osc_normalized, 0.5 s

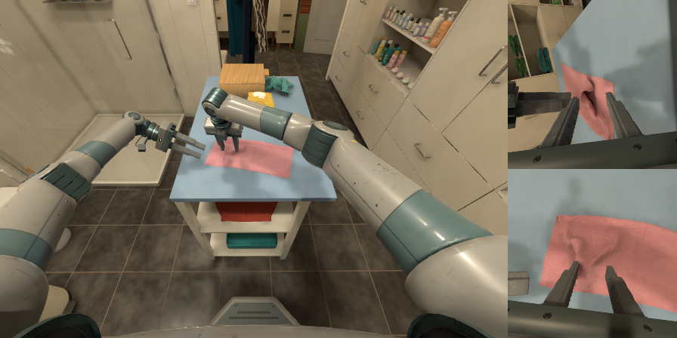R 728 102 64, 26 -4 -97, -14 -99 0, 49. L 711 226 60, -6 -87 -50, 4 50 -87, 50. Base. Head 0 50. Camera 135 2 638, 64 0 -77, 0 -100 0

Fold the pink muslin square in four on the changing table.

[-0.069, 0.048, -0.036, 0.000, 0.000, 0.000, 0.24, 0.000, 0.000, 0.000, 0.000, 0.000, 0.000, 0.22, 0.000, 0.000, 0.000, 0.000, 0.000]
